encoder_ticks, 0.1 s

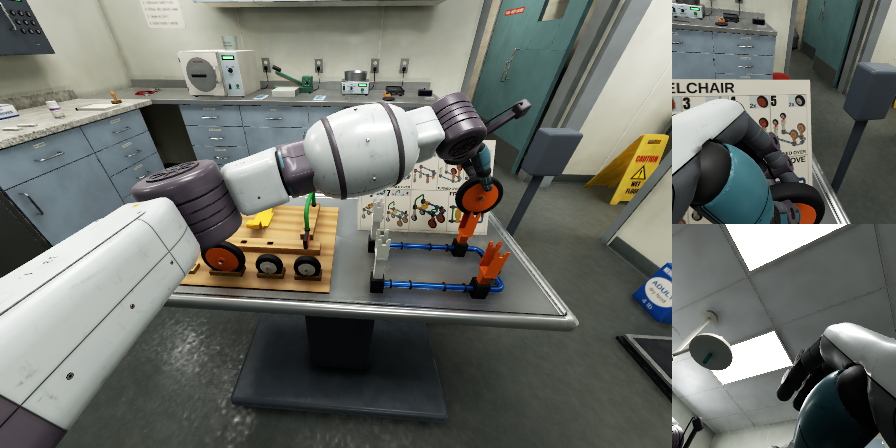R joints 50 26 45 94 141 -72 -54, 599 -557 308, 57 81 13, 0 -16 99, 50, tips 22 23 153, 30 93 155, 6 93 154. L joints 120 8 -77 85 49 -60 94, 836 -327 238, 2 -62 -79, -100 1 -4, 11, tips 22 -42 153, 33 -74 154, 9 -74 154. Torso joints 291. Base. Head 3 36. Camera 262 5 511, 81 4 -59, 5 -100 0
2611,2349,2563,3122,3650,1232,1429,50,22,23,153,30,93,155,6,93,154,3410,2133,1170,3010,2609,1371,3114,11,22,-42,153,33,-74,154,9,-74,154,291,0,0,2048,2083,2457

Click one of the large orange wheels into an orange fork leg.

2612,2349,2563,3123,3650,1233,1430,51,21,23,153,30,94,155,6,94,155,3394,2136,1159,3013,2589,1384,3124,0,26,-78,137,31,-56,147,7,-56,145,291,0,0,2048,2081,2459
